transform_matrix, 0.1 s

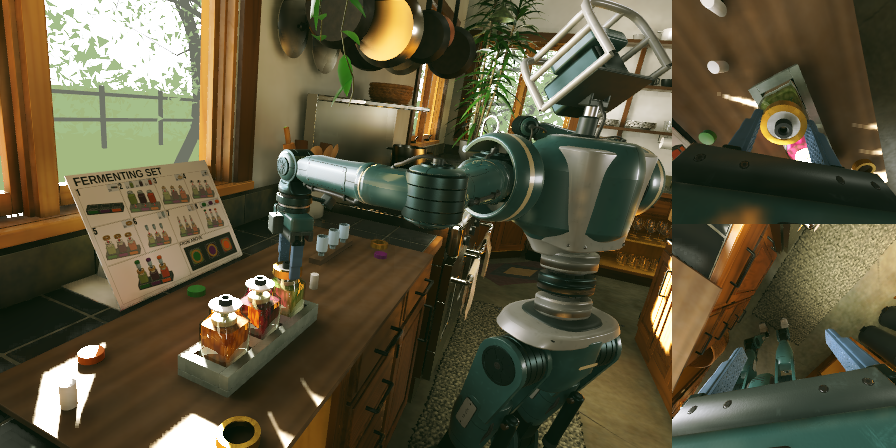R 364 -202 254, 0 0 -100, 0 -100 0, 110. L 175 598 140, 1 0 -100, -100 0 -1, 58. Base. Camera -576 888 476, 85 -44 -28, -43 -90 11
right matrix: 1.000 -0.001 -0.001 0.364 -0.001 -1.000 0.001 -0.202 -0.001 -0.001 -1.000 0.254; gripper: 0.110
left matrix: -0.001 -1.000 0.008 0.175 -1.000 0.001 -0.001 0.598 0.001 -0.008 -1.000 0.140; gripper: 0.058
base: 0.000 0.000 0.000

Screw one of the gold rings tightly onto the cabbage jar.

right matrix: 1.000 -0.001 0.000 0.364 -0.001 -1.000 0.001 -0.202 0.000 -0.001 -1.000 0.254
left matrix: -0.001 -1.000 -0.001 0.174 -1.000 0.001 -0.003 0.599 0.003 0.001 -1.000 0.140; gripper: 0.072
